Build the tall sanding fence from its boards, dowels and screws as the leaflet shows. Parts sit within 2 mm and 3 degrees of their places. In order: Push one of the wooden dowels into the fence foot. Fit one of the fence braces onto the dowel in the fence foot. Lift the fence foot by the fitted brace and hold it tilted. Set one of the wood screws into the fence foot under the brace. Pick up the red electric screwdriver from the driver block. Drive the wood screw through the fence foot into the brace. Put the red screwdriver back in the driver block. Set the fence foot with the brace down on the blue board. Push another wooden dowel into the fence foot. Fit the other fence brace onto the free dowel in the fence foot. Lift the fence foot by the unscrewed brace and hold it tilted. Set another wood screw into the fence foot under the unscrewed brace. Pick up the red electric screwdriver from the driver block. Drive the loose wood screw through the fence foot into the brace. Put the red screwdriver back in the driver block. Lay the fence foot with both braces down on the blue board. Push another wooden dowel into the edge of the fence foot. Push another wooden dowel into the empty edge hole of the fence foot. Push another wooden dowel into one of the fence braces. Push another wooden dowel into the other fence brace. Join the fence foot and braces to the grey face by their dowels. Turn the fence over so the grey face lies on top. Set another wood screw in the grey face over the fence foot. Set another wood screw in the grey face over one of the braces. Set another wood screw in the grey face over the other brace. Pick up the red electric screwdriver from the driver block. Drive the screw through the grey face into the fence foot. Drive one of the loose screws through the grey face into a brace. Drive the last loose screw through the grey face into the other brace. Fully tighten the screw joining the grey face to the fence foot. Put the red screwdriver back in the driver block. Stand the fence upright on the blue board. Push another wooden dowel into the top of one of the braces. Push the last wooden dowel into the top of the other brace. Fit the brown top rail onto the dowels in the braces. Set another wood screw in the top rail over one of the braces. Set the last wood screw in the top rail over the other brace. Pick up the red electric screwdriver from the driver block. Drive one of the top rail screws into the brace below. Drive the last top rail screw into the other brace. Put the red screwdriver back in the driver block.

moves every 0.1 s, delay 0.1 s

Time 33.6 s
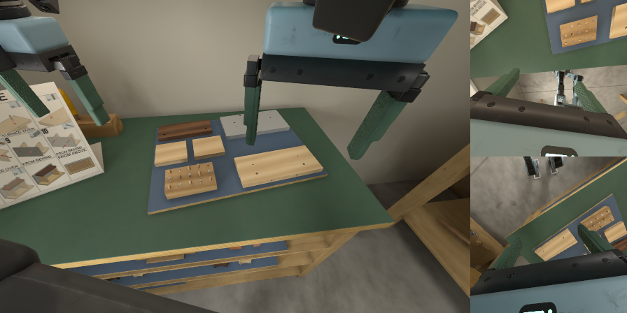C545 R520536290500600500402500521110e591496265 L433539313500600500598500480110e375496262 E512545

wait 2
L498500500
L495500500500499500500
L493501499
L490501499501499500500e495502492
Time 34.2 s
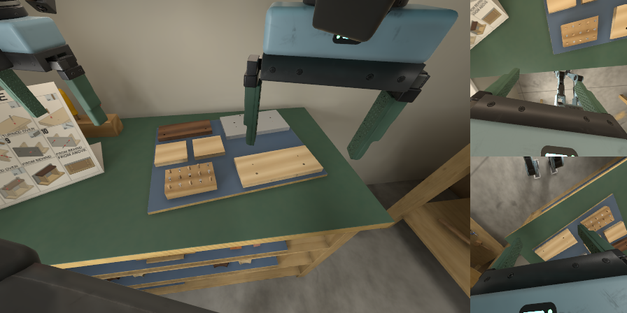C545 R520536290500600500402500521110e591496265 L431539313500600500598500481110e374496262 E512545

L487501498501498500500e493502489
L485501497501498499500e492504489
L484502497501498499500e490507488
L482504497501498499500e490509488
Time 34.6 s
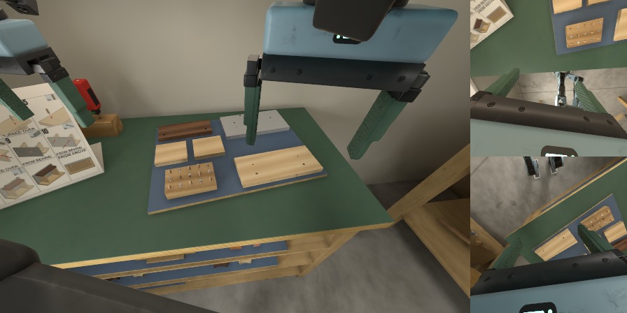C545 R520536291500600500402500521110e591496265 L425540312501600501599500483110e371498258 E512545

L480505496500498499500e489510487
L480506495500498498500e488512487
L480508494500498498500e487514486
L481510494500499498500e487516487
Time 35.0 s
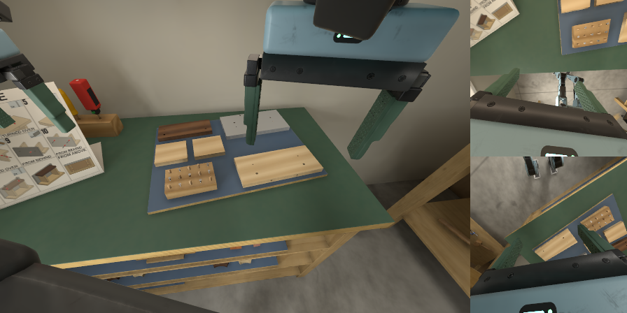C545 R520536290500600500402500521110e591496265 L417542310503600502599497487110e366502252 E512545

L482511494500500497500e488518488
L484513494500500497500e488520489
L486515494500501497500e489522491
L489516494499502496500e490523493
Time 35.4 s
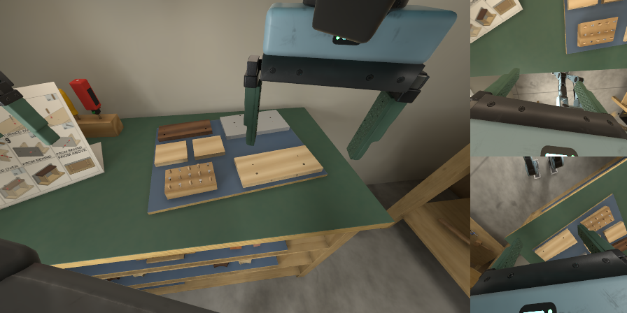C545 R520536291500600500402500521110e591496265 L409547307507600502599493487110e360511247 E512545

L492518494499503496500e491524495
L496518496499504496500e492525498
L500519496499506496500e493526501
L503519497499507497500e494527504
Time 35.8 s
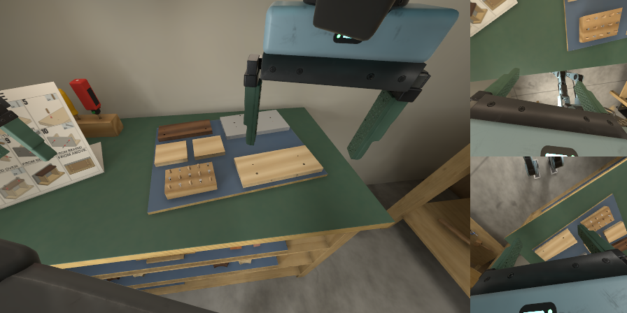C545 R520536290500600500402500521110e591496265 L406555305514599500597486482110e356521244 E512545

L506518498500508497500e496525506
L510518499500509497500e498525510
L513517500500510498500e500523514
L515515501500511499500e501520516
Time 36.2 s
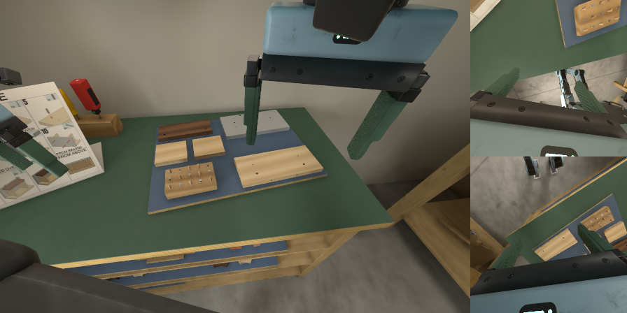C545 R520536291500600500402500521110e591496265 L409563304519598498594481470110e354533247 E512545

L516514501500512499500e502517517
L517511502501513499500e504516518
Re499500500 L519510502501513500500e505514520
L519508502502513501500e506511520
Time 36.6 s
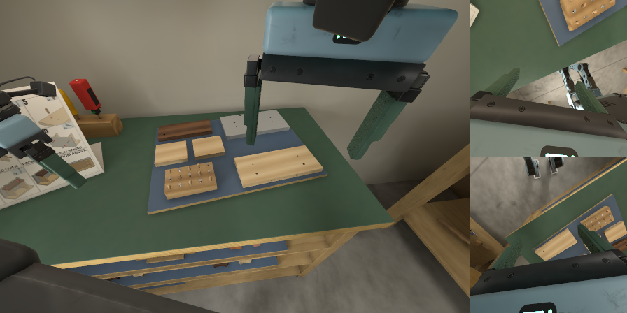C545 R520536290500600500402500521110e591496265 L416569305520598495586480454110e356541254 E512545

L520507502502513502500e507508522
L519506501502513503500e507502521
L517504501503512503500e509500519
L515502501503511504500e508499518
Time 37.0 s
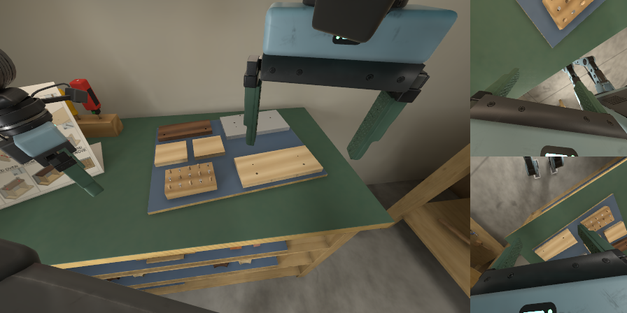C545 R520536290500600500402500521110e591496265 L424572305515599494577485438110e359544263 E512545

L513502501502511504500e509498518
L512501501502510504500e508496516
L511501501502509504500e507496514
L509499501503508504500e507494512
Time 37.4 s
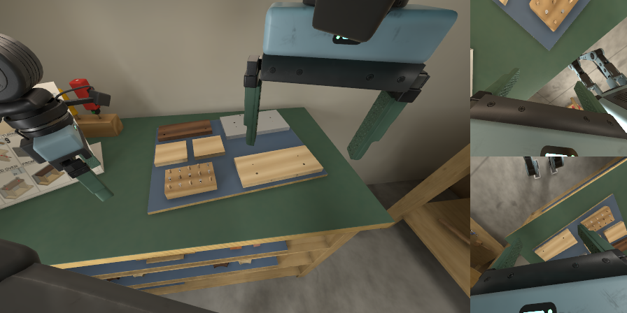C545 R520536290500600500402500521110e591496265 L430572306509600496567491426110e362543270 E512545

L507499501503507504500e506495510
L506500501502506504500e505495509
L505500501501506503500e504495507
L504499501501505502500e505494506
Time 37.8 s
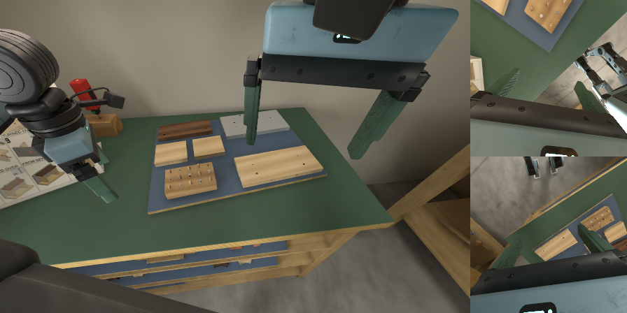C545 R520536290500600500402500521110e591496265 L433572306503600499559497419110e365541275 E512545

L503499500501503502500e504496505
L502500500501502502500
hold
hold
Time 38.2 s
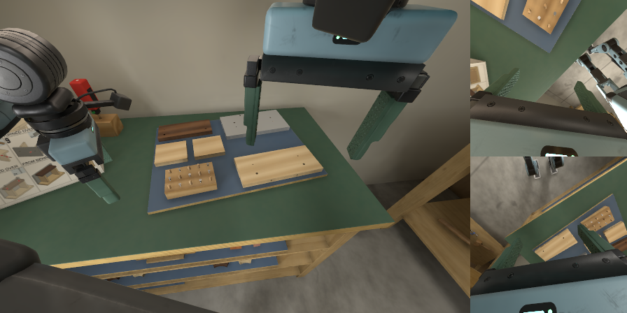C545 R520536290500600500402500521110e591496265 L434572307500600500555500417110e367539277 E512545

hold
E491504
E472512
E455520
E452521
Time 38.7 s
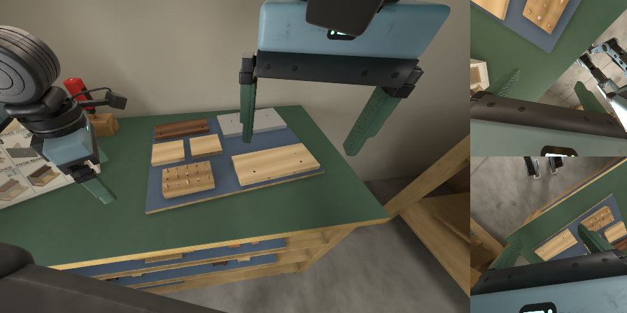C546 R518536291500600500402500518110e590496269 L431572304500600500558500419110e365539273 E510546

E466515
hold
hold
hold
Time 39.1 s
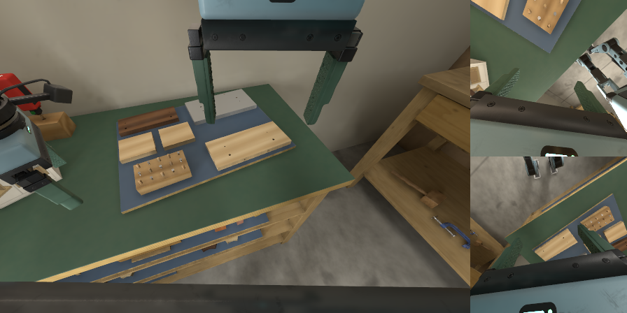C550 R508534294500600500400500501110e582494284 L420570293500600500571500429110e360537251 E500550

hold
hold
hold
L509511512500493500479
L517523524500486500460
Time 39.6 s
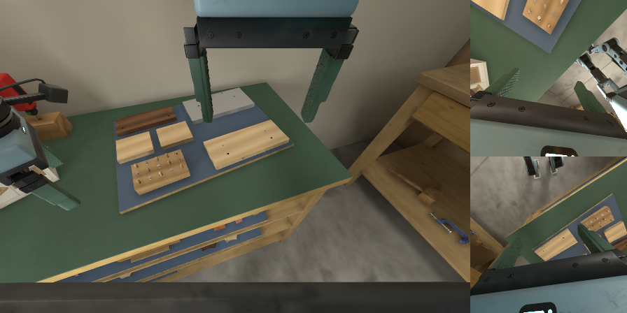C550 R507534295500600500400500500110e582494285 L420571293500600500572500431110e360537250 E500550

L521528529500483500460
L521527529501483500460
L520526528501483499460e514506524
L519527526501483499460
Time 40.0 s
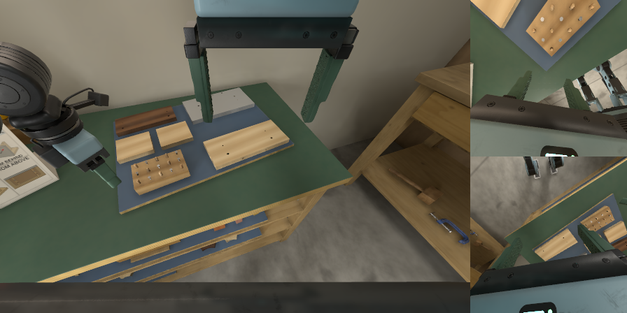C550 R507534295500600500400500500110e582494284 L428583305500600500587500451057e366541262 E500550

L515531522501486500472
L511534515501491500500
L505523507
L501509502
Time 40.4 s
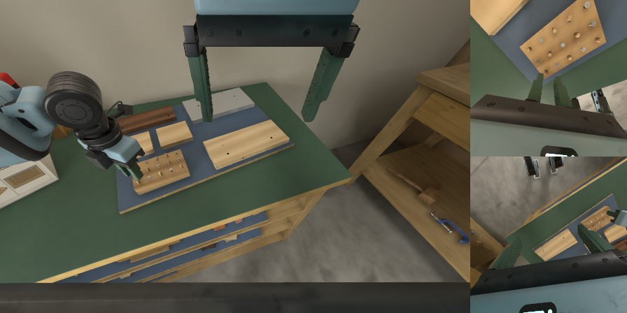C550 R507534294500600500400500500110e581494284 L434596313500600500594500467022e371545270 E500550

hold
L500500500500500500500
hold
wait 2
L498504499500498500500
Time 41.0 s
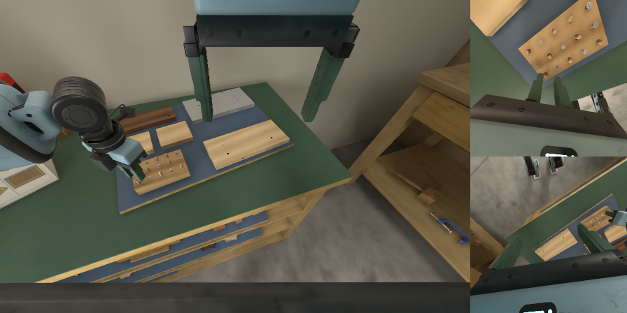C550 R507534294500600500400500500110e582494284 L434596314500600500594500467022e372546270 E500550

L496508499499497500500
L496510499
L497510500500499500500
L498509500
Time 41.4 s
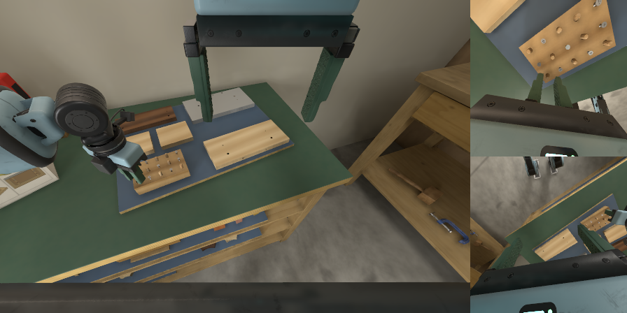C550 R507534294500600500400500500110e582494284 L433600313500600499595500470022e371547269 E500550

L499508500
L500505500
hold
hold
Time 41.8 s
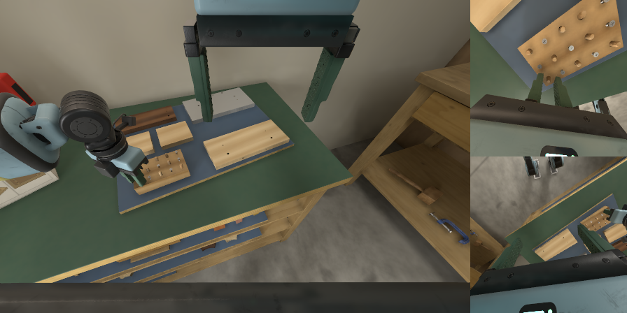C550 R507534294500600500400500500110e582494284 L433603313500600500595500470022e371548269 E500550

L500500500500500500478
hold
hold
hold
hold
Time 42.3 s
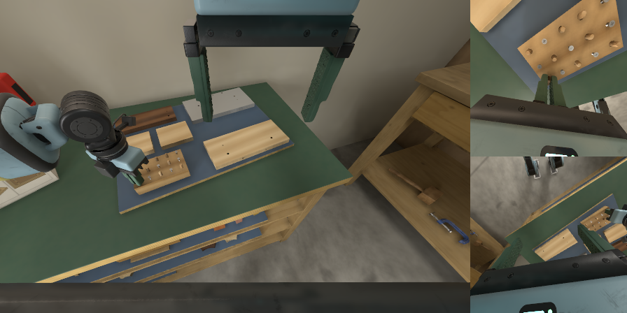C550 R507534294500600500400500500110e582494284 L433603313500600500595500470006e371548269 E500550

hold
L500489500
L502478501500499500500
L512474506500496500500e508488511
L523477512500492500500e517488521
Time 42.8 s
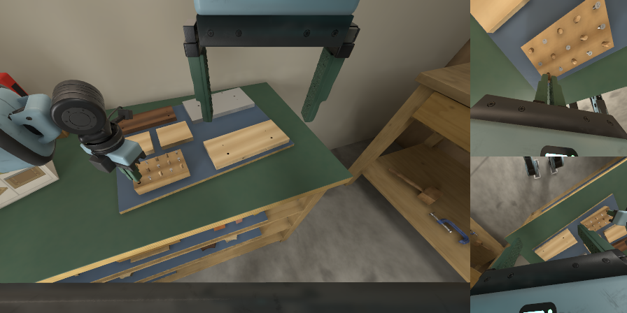C550 R507534294500600500400500500110e582494285 L433597314500600500596500471006e371547269 E500550

L535486518500488500500
L542496521500485500500
L545499522500484500500
L545500522501483500500
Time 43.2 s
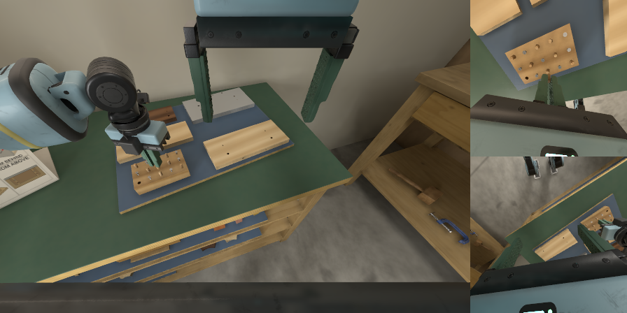C550 R507534295500600500400500500110e582494284 L449592322500600499600500490006e382544281 E500550

L544500522501483500500
L544501523501484500500e541497523
L545501523501484500500e544496521
L545500523502484500500e545497518
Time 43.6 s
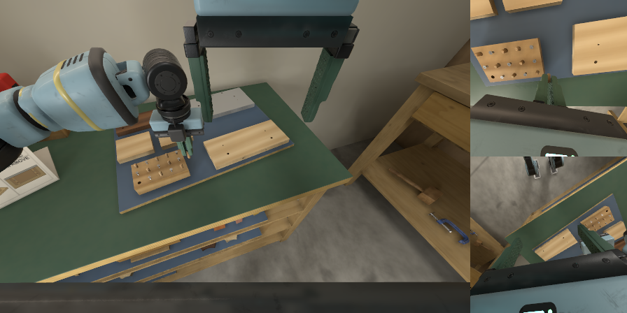C550 R507534295500600500400500500110e582494284 L468592332500600499599500515006e400544293 E500550

L545500522502484499500e546498515
L543502522501485499500
L536513519501487500500
L527523514501490500500
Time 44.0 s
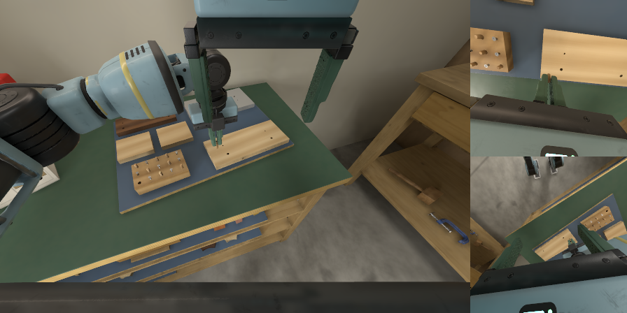C550 R507534295500600500400500500110e582494285 L487593341500600500593500538006e421543300 E500550

L514519507
L504508502
hold
hold
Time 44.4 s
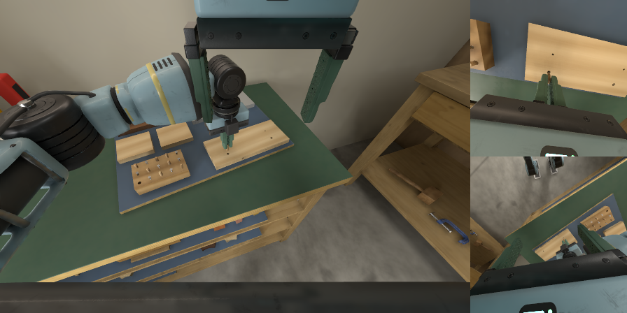C550 R507534295500600500400500500110e582494285 L493599344500600500590500544006e429547301 E500550

hold
hold
hold
L500503500499499499500
L500506500499498499500
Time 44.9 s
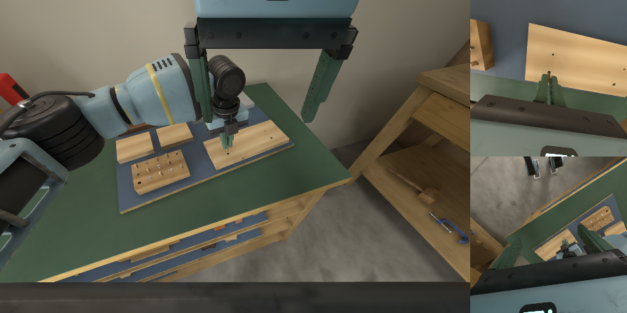C550 R507534295500600500400500500110e582494285 L493600344500600500590500544006e429547301 E500550

L501508500498498499500
L501508500498498499500
L501510500
L501511500
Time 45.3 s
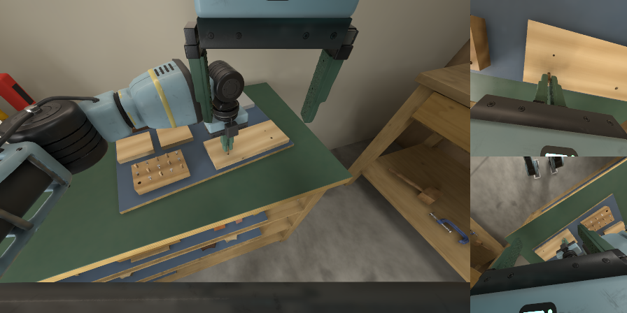C550 R507534295500600500400500500110e582494285 L493603344502600498589500546006e430549301 E500550

L500508500
hold
hold
hold
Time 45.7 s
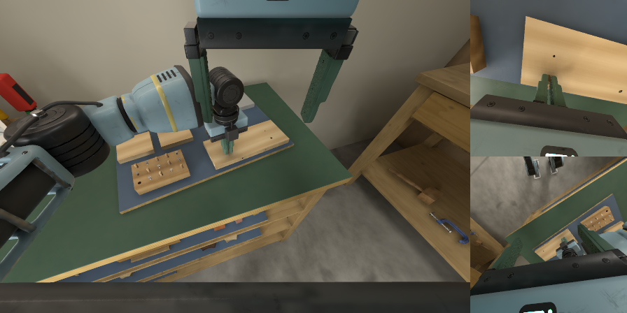C550 R507534295500600500400500500110e582494285 L493606344502600498589500546006e430551301 E500550

hold
hold
hold
L500500500
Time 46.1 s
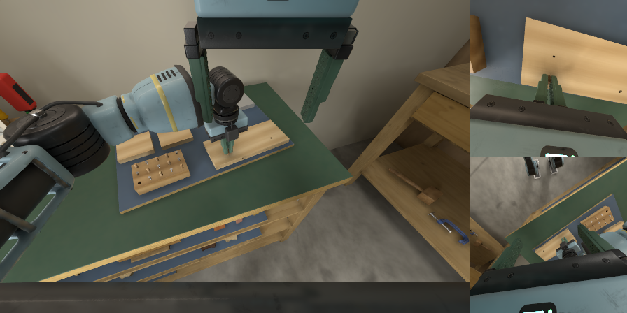C550 R507534295500600500400500500110e582494285 L493606344502600498589500546006e430551301 E500550

hold
hold
hold
hold
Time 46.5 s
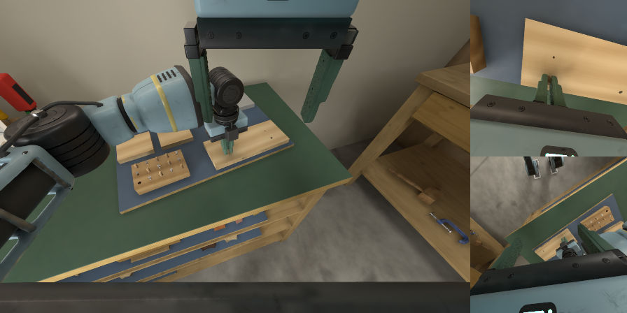C550 R507534295500600500400500500110e582494285 L493606344502600498589500546006e430551301 E500550

hold
hold
hold
hold
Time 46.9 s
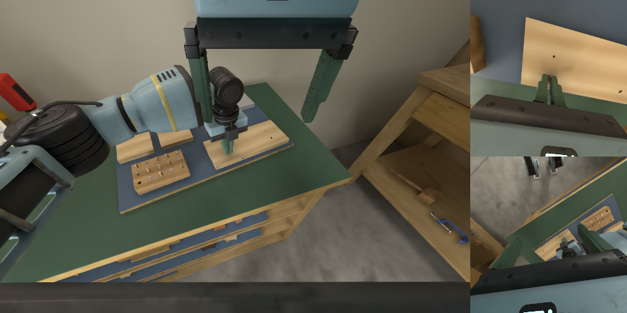C550 R507534295500600500400500500110e582494285 L493606344502600498589500546006e430551301 E500550

hold
L500500500
L500497500
L500493500
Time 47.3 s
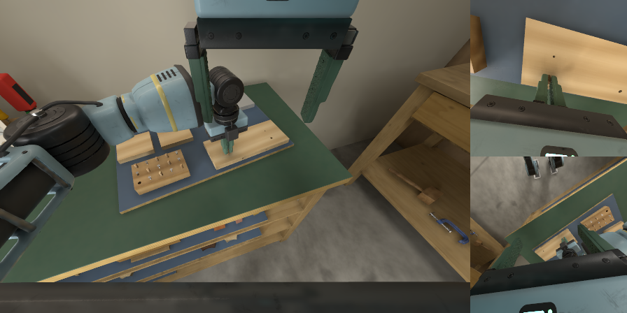C550 R507534295500600500400500500110e582494285 L493606344502600498589500546007e430551301 E500550

L500493500
L500495500
hold
hold
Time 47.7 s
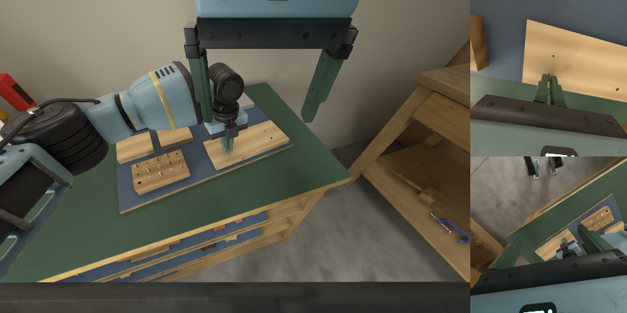C550 R507534295500600500400500500110e582494285 L493603344502600498589500546006e430550301 E500550

hold
hold
hold
hold
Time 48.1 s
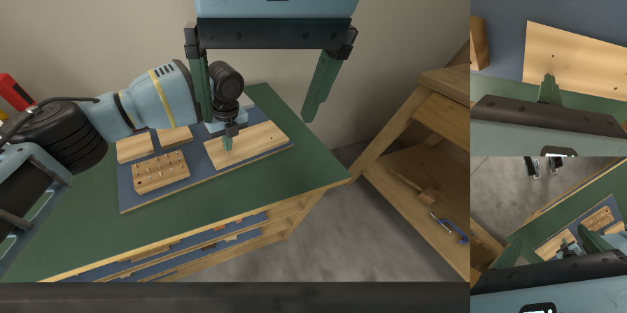C550 R507534295500600500400500500110e582494285 L493603344502600498589500546000e430549301 E500550

hold
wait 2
L500500500
hold
hold
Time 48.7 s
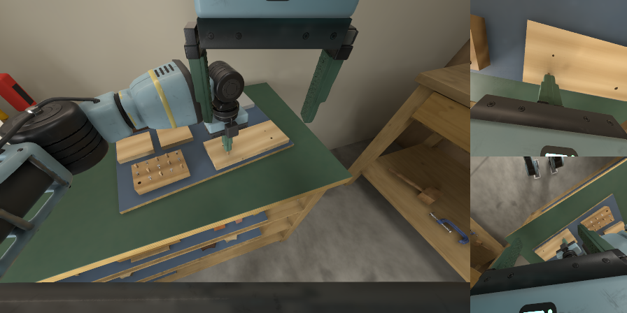C550 R507534295500600500400500500110e582494285 L493603344502600498589500546000e430549301 E500550

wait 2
L500504500
L500508500
L500512500
L500516500500500500500
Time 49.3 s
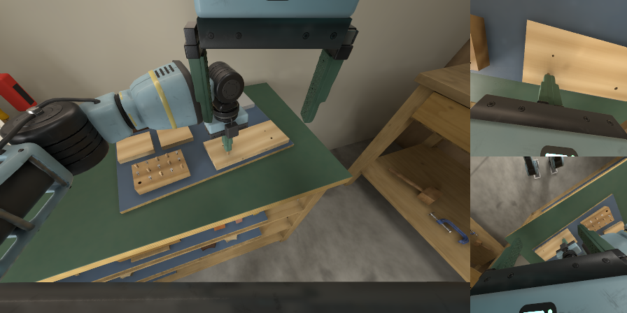C550 R507534295500600500400500500110e582494285 L493603344502600498589499546000e430550301 E500550

L500501501
hold
hold
hold
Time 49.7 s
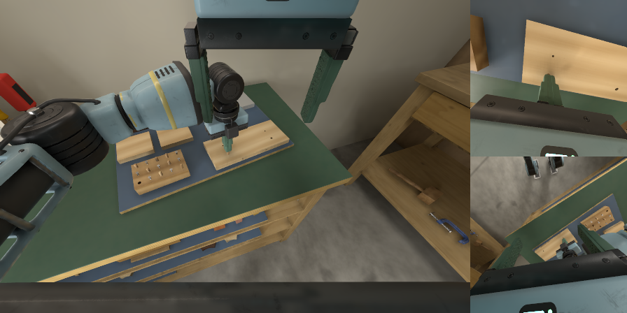C550 R507534295500600500400500500110e582494285 L493603344502600498589499546000e430550301 E500550

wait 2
L500504500
L500508500
L500512500
L500517499
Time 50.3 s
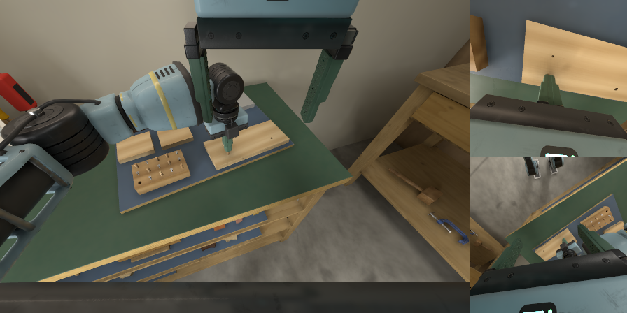C550 R507534295500600500400500500110e582494285 L493604345502600499589499547000e430550301 E500550

L499521499
L500526499
L500527499
L499525500
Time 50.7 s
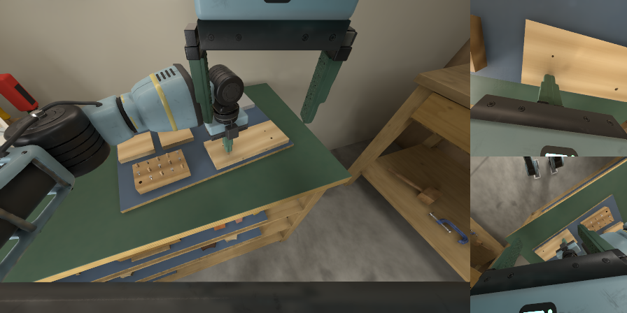C550 R507534295500600500400500500110e582495286 L493605345503600500588498547000e430551302 E500550

L498514500
R500501504 L500502503500500500500
hold
hold
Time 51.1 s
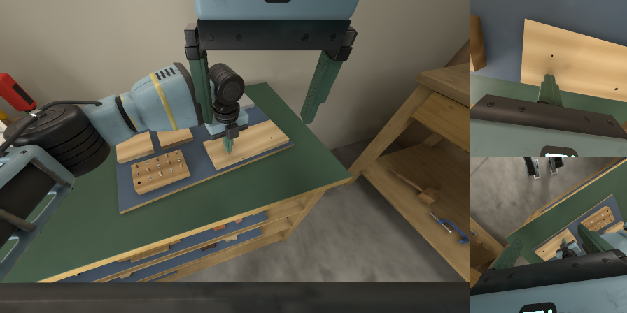C550 R507535295500600500400500500110e582494285 L494604344502600499589498546000e430551301 E500550

hold
hold
hold
hold
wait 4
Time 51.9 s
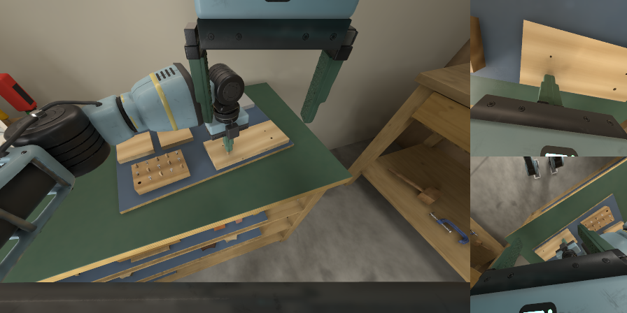C550 R507534295500600500400500500110e582494285 L494604345503600500589498546000e430551301 E500550

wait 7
L499500500
L494489500499497501500
L486476500498493501510
L472473503499484500508
L458480506500476500526e468488496
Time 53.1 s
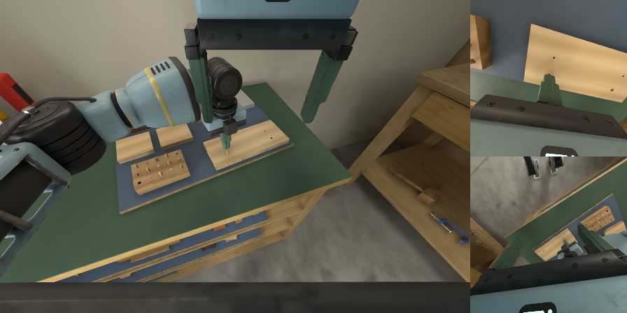C550 R507534295500600500400500500110e582494284 L491599345502600498586499551005e428549301 E500550

L451486509500471501500
L450490510500470501540
L449495509500470500529
L448498509500470500537
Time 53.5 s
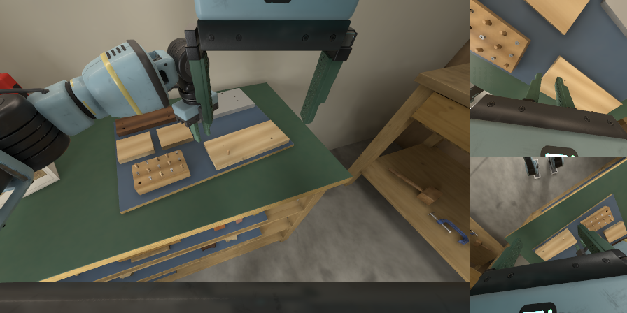C550 R507535295500600500400500500110e582495285 L471593348501600499559500580035e414545298 E500550

L448501509500470501500
L449502509500470501529e473498488
L449504509501470501500
L449506510501470500525
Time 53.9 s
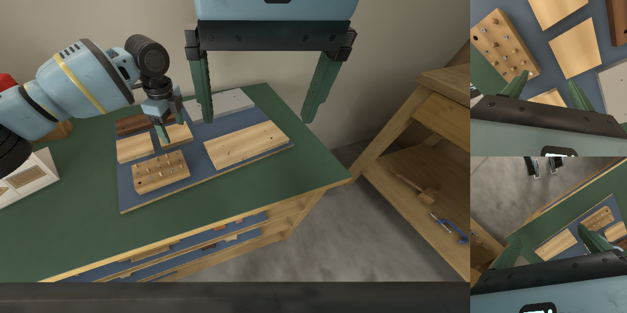C550 R507535295500600500400500500110e582495285 L449592352501600499518501598086e400546293 E500550

L450512509500470500500
L452516509500471500500
L459524508501476501500
L467529506501481501500e491509493
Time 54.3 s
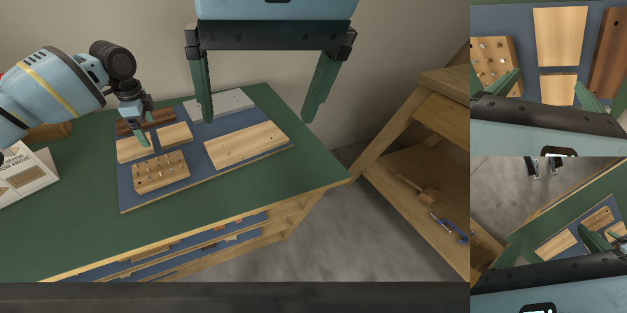C550 R507535295500600500400500500110e582494285 L427597355501600499473501596110e392548288 E500550

L482521503501489500500
L494508501
L500501501500500500500
L501500500
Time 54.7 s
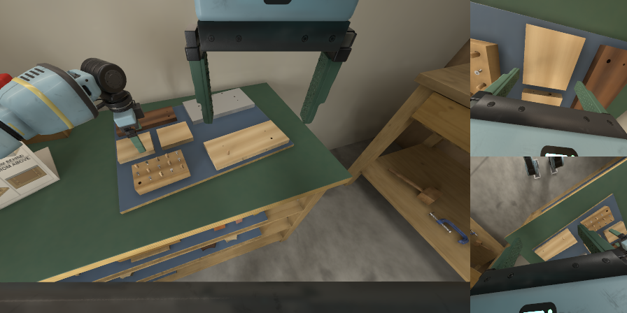C550 R507535295500600500400500500110e582495285 L418606357500600500456500590110e389551286 E500550

L501500500
hold
hold
hold
L492503494
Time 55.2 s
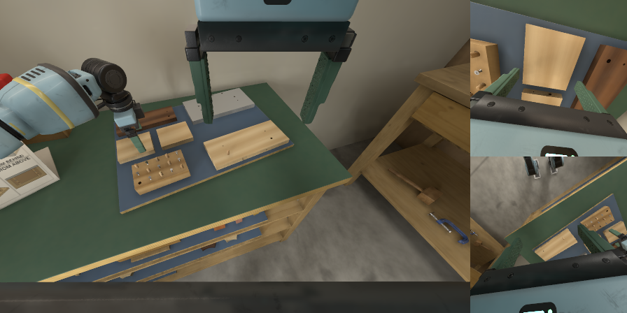C550 R507535295500600500400500500110e582495285 L418606357500600500456500590110e389551286 E500550

L484507489500499500500
L482510489500498500500
L488511493
L494513497
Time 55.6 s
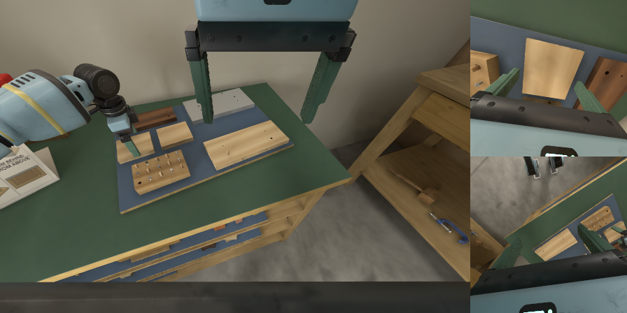C550 R507535295500600500400500500110e582495285 L413608354500600500455500589110e385552283 E500550

L498513499
L499509499
L500503500
hold
